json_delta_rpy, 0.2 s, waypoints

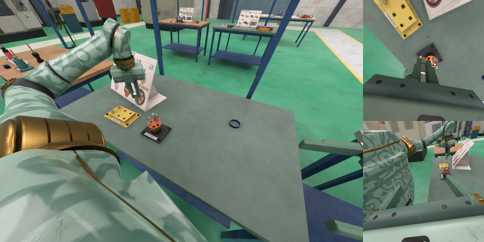R 333 -58 308, -42 89 -19, 90 44 6, 110. L 324 508 204, 1 0 -100, 85 -53 1, 11. Camera 136 56 504, 50 48 -72, 69 -73 0

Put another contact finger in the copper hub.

{"right": {"position": {"x": -0.2, "y": 0.0, "z": 0.1}}, "left": {"position": {"x": 4.0, "y": -28.6, "z": -1.8}, "rotation": {"roll": -0.3, "pitch": 0.5, "yaw": 24.3}, "grip": 0.00}}
